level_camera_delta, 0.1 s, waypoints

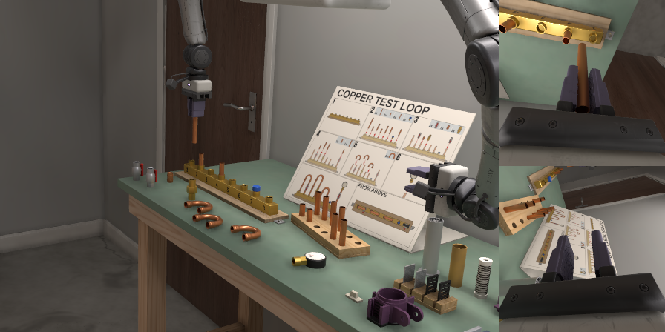R 354 353 1257, -57 1 82, 0 -100 1, 27. L -149 369 1973, 0 100 0, -57 0 82, 14. Base. Camera 586, 1 26 97, 100 -5 0

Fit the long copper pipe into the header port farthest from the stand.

R500499500500500499500 L488534526500500500486 B500500500
